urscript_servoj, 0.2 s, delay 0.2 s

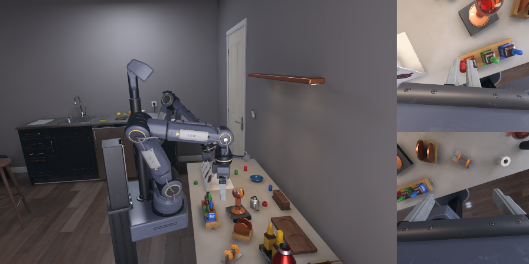R joints -5 -20 -26 111 -28 81 13, 239 -411 328, 0 0 -100, -50 -87 0, 110. L joints -20 28 26 114 -39 46 29, 369 -26 233, 20 -17 -97, -65 -76 0, 11. Torso joints 576. Base. Camera -149 -1201 808, 33 91 -26, 94 -35 -4
servoj([-0.0888, -0.3523, -0.4537, 1.9403, -0.4845, 1.4115, 0.2259]) # right
rq_move(0) # right
servoj([-0.3470, 0.4826, 0.4473, 1.9879, -0.6734, 0.8067, 0.5027]) # left
rq_move(229) # left
set_torso([0.576])
set_base([0.000, 0.000, 0.0000])

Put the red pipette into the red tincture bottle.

servoj([-0.0887, -0.3530, -0.4539, 1.9415, -0.4850, 1.4100, 0.2260]) # right
servoj([-0.3726, 0.4711, 0.5000, 2.1146, -0.7091, 0.7422, 0.5428]) # left
rq_move(234) # left
set_base([0.000, 0.000, 0.0004])
